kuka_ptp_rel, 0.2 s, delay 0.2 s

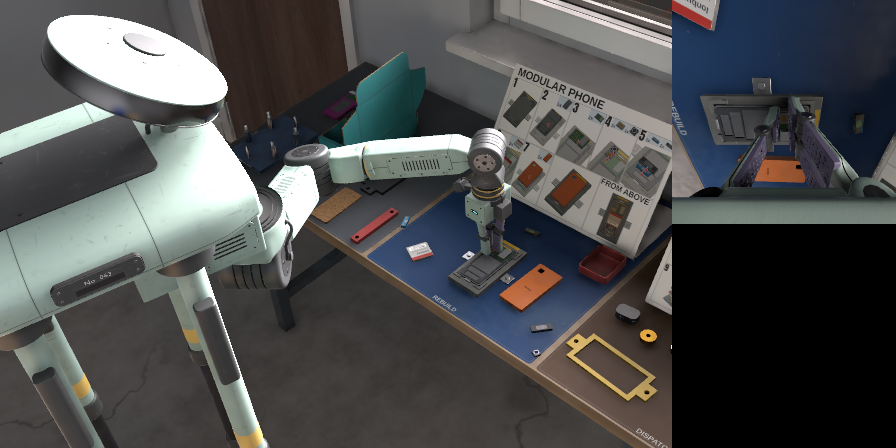R joints -57 74 83 101 105 99 -148, 731 57 36, 1 0 -100, 96 27 0, 10. Torso joints 618. Base. Camera -11 -1054 1315, 26 70 -66, 89 -45 -13

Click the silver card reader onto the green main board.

PTP_REL {A1 0.03, A2 0.01, A3 -0.01, A4 -0.06, A5 -0.02, A6 0.01, A7 0.03}
GRIP(24.9)
